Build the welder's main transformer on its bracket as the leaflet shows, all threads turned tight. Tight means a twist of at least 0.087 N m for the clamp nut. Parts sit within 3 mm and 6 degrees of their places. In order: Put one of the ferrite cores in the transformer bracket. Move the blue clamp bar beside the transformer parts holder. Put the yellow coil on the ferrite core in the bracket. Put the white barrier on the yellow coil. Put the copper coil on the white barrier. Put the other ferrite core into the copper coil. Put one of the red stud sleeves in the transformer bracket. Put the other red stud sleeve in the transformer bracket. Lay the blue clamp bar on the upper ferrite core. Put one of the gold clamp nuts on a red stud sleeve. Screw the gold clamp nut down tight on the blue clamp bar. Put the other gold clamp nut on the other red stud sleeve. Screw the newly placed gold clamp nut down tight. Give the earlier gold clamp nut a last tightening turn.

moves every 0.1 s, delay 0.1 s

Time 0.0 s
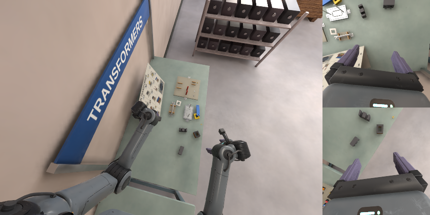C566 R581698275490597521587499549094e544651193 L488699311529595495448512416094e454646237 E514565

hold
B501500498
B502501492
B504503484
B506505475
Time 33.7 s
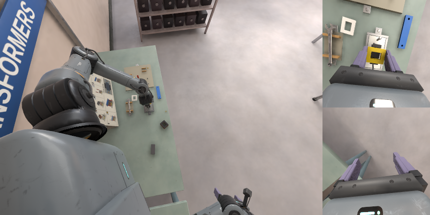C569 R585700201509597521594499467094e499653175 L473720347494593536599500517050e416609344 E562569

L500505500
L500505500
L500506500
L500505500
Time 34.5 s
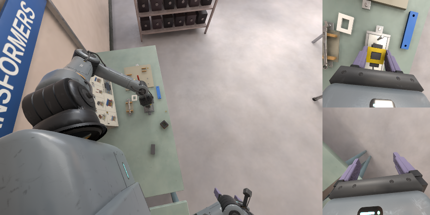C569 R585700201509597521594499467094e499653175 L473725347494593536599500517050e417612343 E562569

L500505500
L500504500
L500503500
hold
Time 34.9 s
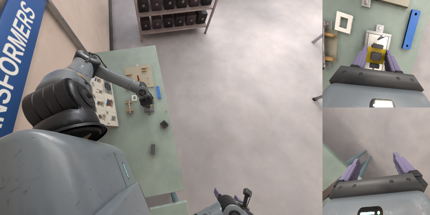C569 R585700201509597521594499467094e499653175 L473726347494593536599500517050e417613342 E562569

hold
L500500500500500500500
hold
hold
hold
L500500500500500500510
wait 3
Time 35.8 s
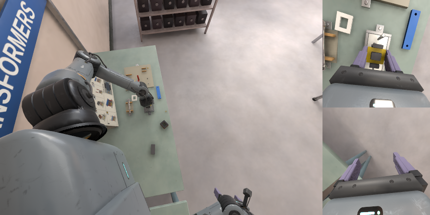C569 R585700201509597521594499467094e499653175 L473726347494593536599500517059e417613342 E562569

L500498500
L500494500
L499488501500502500500
L497481502500506500500
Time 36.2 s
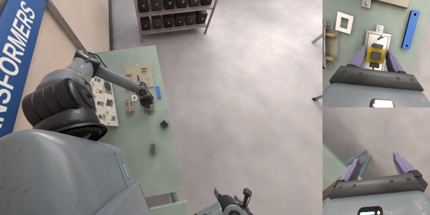C569 R585700201509597521594499467094e499653175 L473724347494593536599500516060e416611343 E562569

L493478504500512500500
L488483507499523500500
L484490509499531500511
L481495510500535500500
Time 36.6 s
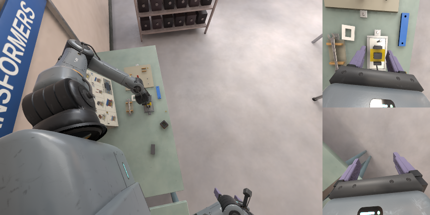C569 R585700201509597521594499467094e499653175 L469716350503593536599500490060e411596348 E562569

L481497510500536499500
L481498510500537499500
L481500510500537500500
L481501509500537500500
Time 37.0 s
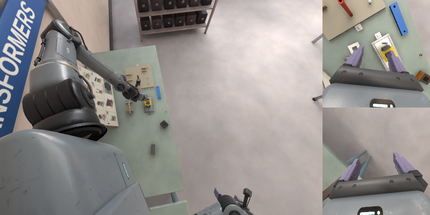C569 R585700201509597521594499467094e499653175 L461715354522593529579500439071e407583350 E562569

L480502508500537500500
L480504508500537500500
L480507507500535500500
L483511507500530500500
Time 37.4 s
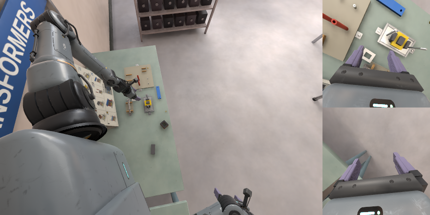C569 R585700201509597521594499467094e499653175 L452717358534593512534500406071e406579350 E562569

L487514504500522500500
L493515501500512500500
L498512500
L500506500
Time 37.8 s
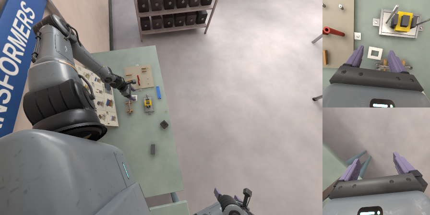C569 R585700201509597521594499467094e499653175 L447722359536593503507500400071e406584349 E562569

L500501500500500500500
hold
L500500500
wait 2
L500504501
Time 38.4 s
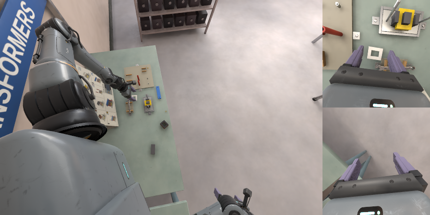C569 R585700201509597521594499467094e499653175 L447723359536593503507500400071e406584349 E562569

L500508500
L501513499
L500517500
L500515500
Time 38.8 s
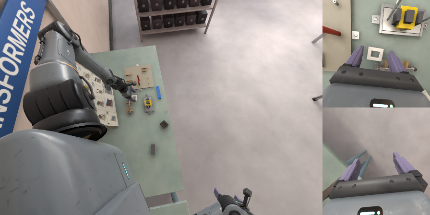C569 R585700201509597521594499467094e499653175 L447728359536593502507500400071e406590348 E562569

L500510500
hold
L500501500
hold
